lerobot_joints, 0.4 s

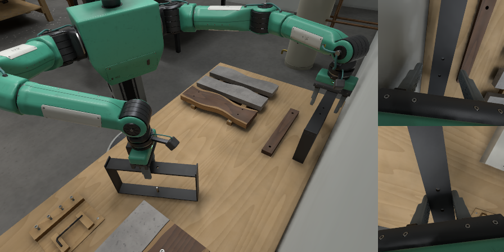R joints 108 31 -115 92 -75 75 5, 631 -155 894, -1 0 -100, 77 -63 0, 40. L joints 94 42 -91 49 -89 93 -62, 755 475 928, 0 0 -100, -94 -35 0, 69. Torso joints 536. Base. Camera 1068 -246 1471, -63 34 -69, 52 85 -5
{"right_j1.pos": 108.0, "right_j2.pos": 31.0, "right_j3.pos": -114.6, "right_j4.pos": 92.0, "right_j5.pos": -74.6, "right_j6.pos": 75.1, "right_j7.pos": 5.0, "right_grip.pos": 36, "left_j1.pos": 94.1, "left_j2.pos": 41.8, "left_j3.pos": -90.8, "left_j4.pos": 49.1, "left_j5.pos": -89.0, "left_j6.pos": 93.4, "left_j7.pos": -62.1, "left_grip.pos": 63, "t1.pos": 536.1, "forward.pos": 0.0, "left.pos": 0.0, "turn_left.pos": 0.0}

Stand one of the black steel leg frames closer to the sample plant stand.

{"right_j1.pos": 108.1, "right_j2.pos": 31.1, "right_j3.pos": -114.6, "right_j4.pos": 92.5, "right_j5.pos": -75.2, "right_j6.pos": 74.9, "right_j7.pos": 5.2, "right_grip.pos": 27, "left_j1.pos": 94.1, "left_j2.pos": 42.0, "left_j3.pos": -90.8, "left_j4.pos": 49.3, "left_j5.pos": -89.0, "left_j6.pos": 93.3, "left_j7.pos": -62.0, "left_grip.pos": 63, "t1.pos": 536.5, "forward.pos": 0.0, "left.pos": -0.1, "turn_left.pos": 0.0}
